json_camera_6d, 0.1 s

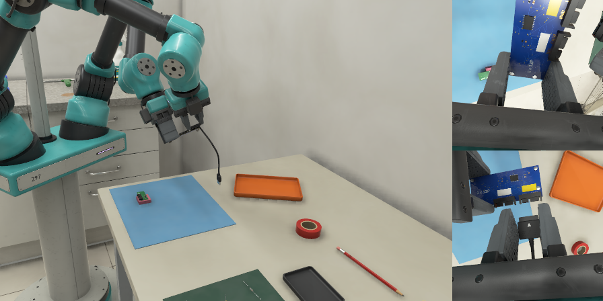R -88 -80 957, 8 66 75, 88 -40 25, 26. L -151 -37 996, 40 92 5, 25 -5 -97, 39. Camera 523, 4 -93 -37
{"right": {"position": [-0.088, -0.080, 0.957], "rotation": [-0.463, -0.642, 0.611, 0.883, -0.396, 0.254], "gripper": 0.026}, "left": {"position": [-0.151, -0.037, 0.996], "rotation": [0.882, -0.397, 0.253, 0.252, -0.054, -0.966], "gripper": 0.039}}

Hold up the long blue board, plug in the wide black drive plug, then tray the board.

{"right": {"position": [-0.085, -0.080, 0.963], "rotation": [-0.464, -0.641, 0.611, 0.883, -0.396, 0.254], "gripper": 0.000}, "left": {"position": [-0.151, -0.038, 0.996], "rotation": [0.882, -0.397, 0.253, 0.252, -0.054, -0.966], "gripper": 0.029}}
